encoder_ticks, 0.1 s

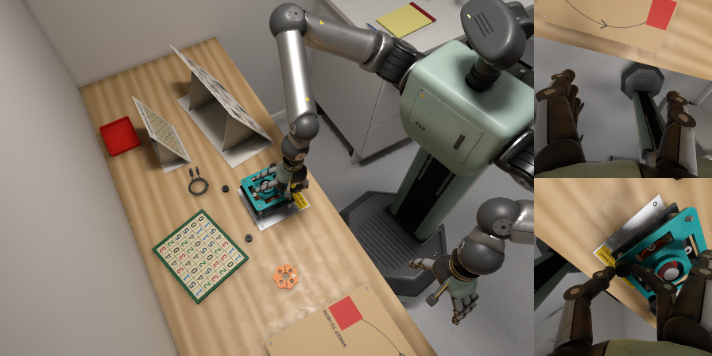R joints 124 36 -128 116 -65 14 -152, 489 -209 123, 4 -4 -100, 72 -69 5, 21, tips 0 -20 146, 23 101 131, 0 18 148, -23 104 128. L joints 151 47 -132 120 -78 36 -118, 440 282 276, 0 0 -100, 0 -100 0, 126, tips 0 76 145, 23 -74 147, 0 -74 147, -23 -74 147. Torso joints 697. Base. Camera 887 263 1222, -29 -43 -86, -80 60 -4
3458,2457,594,3371,1307,2210,323,21,0,-20,146,23,101,131,0,18,148,-23,104,128,3763,2584,546,3413,1164,2457,704,126,0,76,145,23,-74,147,0,-74,147,-23,-74,147,697,0,0,2048

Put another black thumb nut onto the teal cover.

3452,2456,595,3367,1306,2207,343,6,0,-17,145,23,103,129,0,13,147,-23,104,128,3763,2584,545,3412,1164,2457,704,126,0,76,145,23,-74,147,0,-74,147,-23,-74,147,697,0,0,2048
